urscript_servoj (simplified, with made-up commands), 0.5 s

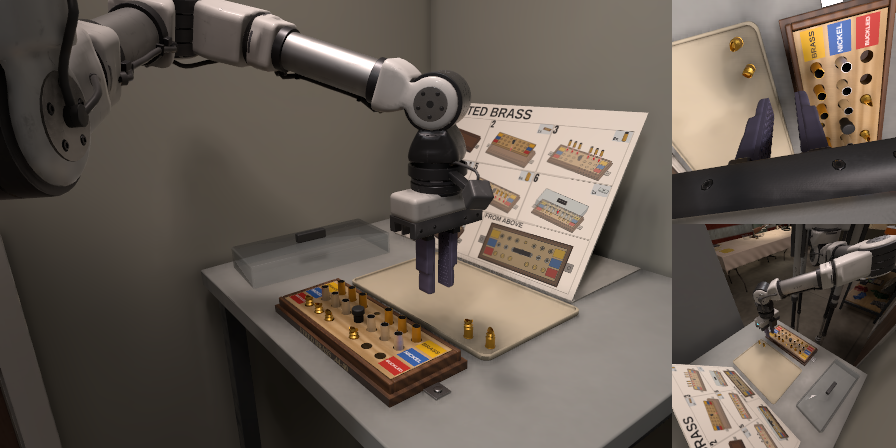R joints -33 105 104 119 83 71 33, 632 -168 95, 0 0 -100, -91 42 0, 22. Torso joints 666. Base. Camera 73 -390 374, 79 52 -32, 53 -84 -6
servoj([-0.5831, 1.8387, 1.8154, 2.0703, 1.4404, 1.2376, 0.5751])
rq_move(204)
set_torso([0.666])
set_base([0.000, 0.000, 0.0000])

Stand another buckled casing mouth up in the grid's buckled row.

servoj([-0.4511, 1.7571, 1.8930, 1.9181, 1.5008, 1.2088, 0.5820])
